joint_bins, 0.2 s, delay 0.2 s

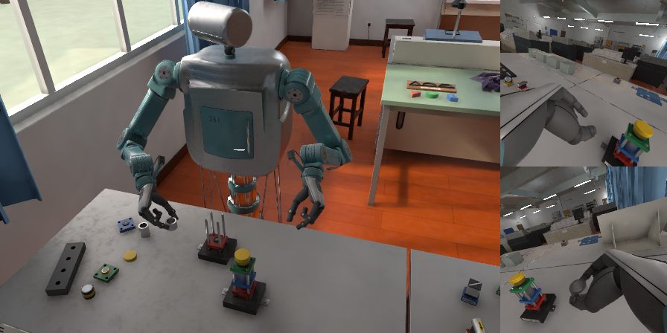R joints 31 29 -40 107 33 -42 76, 526 -36 987, 12 83 -54, 99 -14 0, 17, tips 16 24 124, 16 66 125, 7 45 63. L joints -8 28 12 137 14 -66 86, 454 332 1019, 64 -45 -62, -58 -82 0, 11, tips 15 -28 124, 15 -66 125, 6 -44 74. Torso joints 358. Base. Camera 1293 508 1770, -78 -29 -55, -32 95 -4

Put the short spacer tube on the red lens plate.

121 119 120 141 110 119 137 4 128 128 128 128 128 128 128 128 128 128 128 128 128 128 127 128 32 128 128 128 128 128 128 128 128 128 127 128 128 128
